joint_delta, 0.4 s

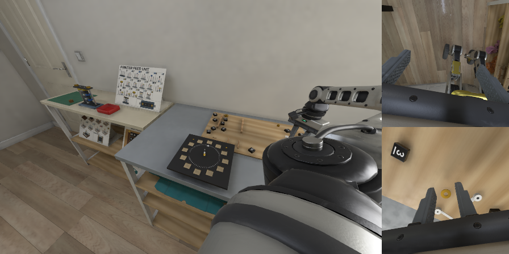R joints 69 128 -96 75 109 -72 59, 33 -710 55, 0 0 -100, 90 -43 0, 32. L joints 135 59 -100 104 120 -112 49, 360 279 317, 0 0 -100, 0 -100 0, 110. Torso joints 376. Base. Head -49 34. Camera 98 -67 427, 54 -62 -57, -75 -66 0

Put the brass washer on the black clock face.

R525469462417509503444500 B500500500
